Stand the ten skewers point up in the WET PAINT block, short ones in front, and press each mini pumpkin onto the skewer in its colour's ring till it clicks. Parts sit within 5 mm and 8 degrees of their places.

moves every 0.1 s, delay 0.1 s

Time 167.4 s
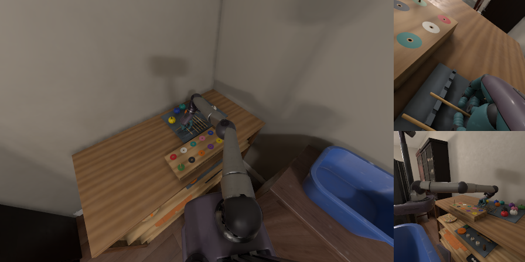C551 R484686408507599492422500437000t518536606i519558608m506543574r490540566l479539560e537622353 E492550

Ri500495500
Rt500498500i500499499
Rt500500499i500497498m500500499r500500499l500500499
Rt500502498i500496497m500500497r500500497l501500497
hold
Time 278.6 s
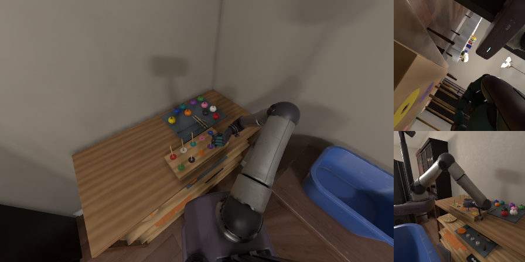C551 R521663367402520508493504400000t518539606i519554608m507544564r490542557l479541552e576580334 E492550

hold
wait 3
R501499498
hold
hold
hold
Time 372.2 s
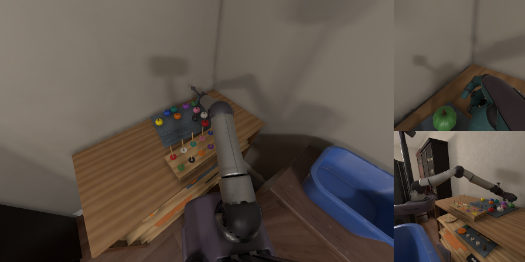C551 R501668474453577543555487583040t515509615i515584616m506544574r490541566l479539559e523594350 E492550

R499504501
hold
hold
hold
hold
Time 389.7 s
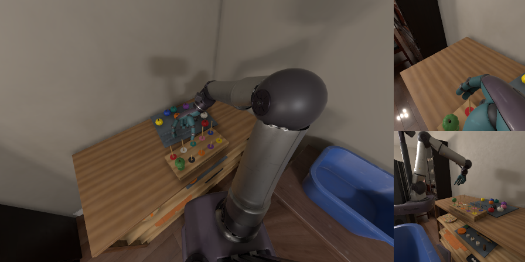C551 R487615346498578438407521530072t516503624i524590626m507590625r490540566l478539559e537534297 E492550

R507504566514507482500
R505515567515509485500
R505522566516511488500
R504528565516512491500
R504532564517513493500
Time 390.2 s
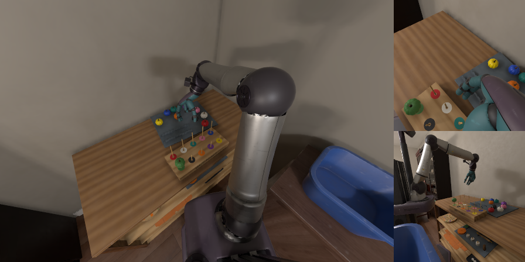C551 R490618372511587452417535544072t516503624i524590626m507590625r490540566l478539559e533540308 E492550

R504535562517514495500
R505538561517515496500
R506541559516515498500
R507543558516515499500
R509545556516515500500
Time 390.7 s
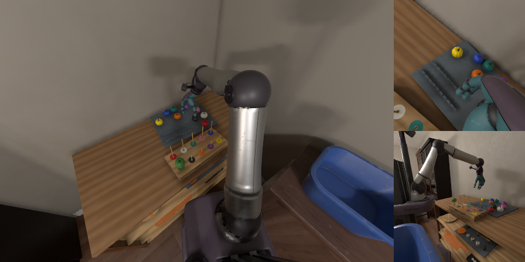C551 R491633398510595469430528566072t516503624i524590626m507590625r490540566l478539559e530547319 E492550

R510547554516515500500
R511549552515515501500
R512551550515515502500
R514553547514514503500
R514552543514513503500
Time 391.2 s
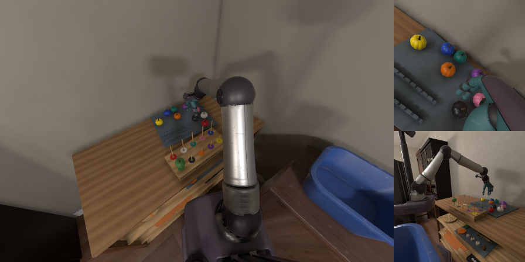C551 R494652420504599487445513582072t516503624i524590626m507590625r490540566l478539559e528557330 E492550

R514545536511511503500
R511536527509509502500
R508522517506506502500
hold
hold
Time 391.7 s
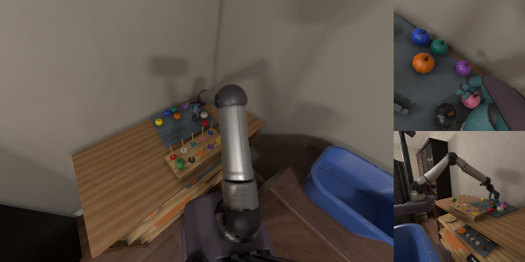C551 R498667433500600499456501590072t516503624i524590626m507590625r490540566l478539559e529567338 E492550

hold
hold
R501510500
R500519501
R500529502
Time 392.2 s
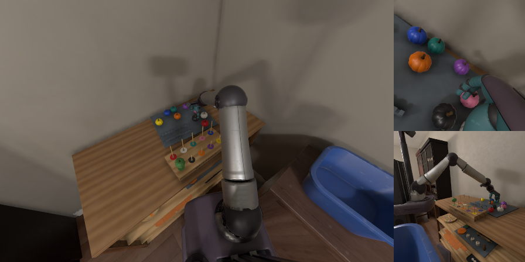C551 R499669434500600500457500590072t516503624i524590626m507590625r490540566l478539559e530568339 E492550

R499532503
R499529503
R499524502
R500515501
R500507500501501500500
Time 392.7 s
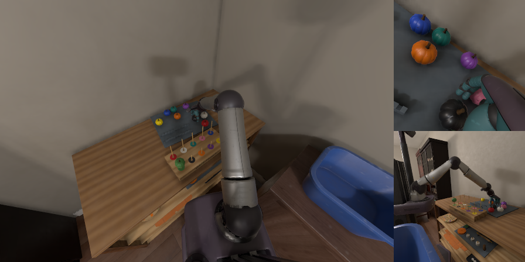C551 R498680435500600500457500590072t516503624i524590626m507590625r490540566l478539559e530575343 E492550

hold
Rt499505500i500496500m499495500
R501499499500500500500
Ri500496500m500495500
Rt500504500i500495500m500495500
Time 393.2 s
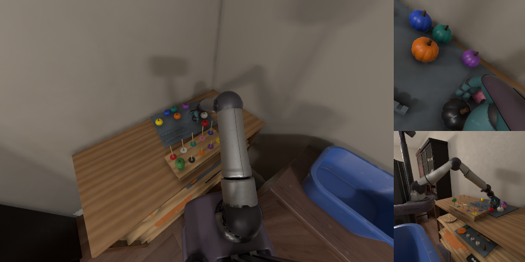C551 R498681435500600500457500590065t515507625i524587626m506586625r490540566l478539559e530575343 E492550

Rt500504500m500495500
Rt500504500i500495500m500495500
Rt500504500i500495500m500495500
Rt500504500i500495500m500495500
Rt500504500i500495500m500495500
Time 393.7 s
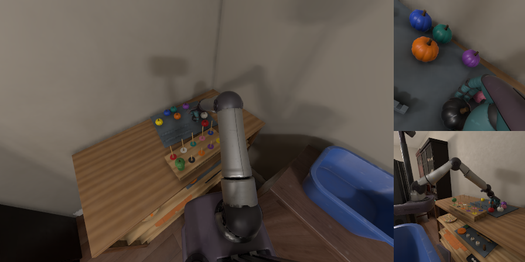C551 R498681435500600500457500590052t515512625i524580626m506579625r490540566l478539559e530576343 E492550

Rt500499500i500495500m500499500
Ri500494500
Rt501507499i499498499m500497499
Rt501515498i499496499m500493498r500500497l501500498
Rt502521497i499494499m500491498
